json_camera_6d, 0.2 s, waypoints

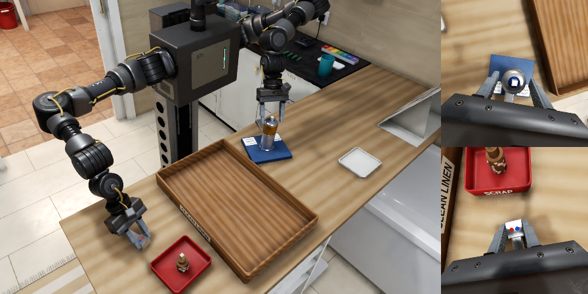R -237 279 950, 38 84 39, -55 54 -64, 33. L 196 -105 1203, 3 94 33, -98 10 -18, 63. Base. Camera 1728, 5 -74 -67
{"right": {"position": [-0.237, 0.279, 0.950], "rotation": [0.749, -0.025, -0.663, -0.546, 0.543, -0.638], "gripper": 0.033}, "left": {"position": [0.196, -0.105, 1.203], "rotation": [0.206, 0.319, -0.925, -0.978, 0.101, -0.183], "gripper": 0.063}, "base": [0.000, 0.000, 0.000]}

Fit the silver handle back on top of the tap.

{"right": {"position": [-0.237, 0.281, 0.950], "rotation": [0.748, -0.027, -0.663, -0.546, 0.544, -0.638], "gripper": 0.000}, "left": {"position": [0.196, -0.104, 1.203], "rotation": [0.206, 0.322, -0.924, -0.978, 0.099, -0.183], "gripper": 0.068}, "base": [0.000, 0.000, 0.000]}
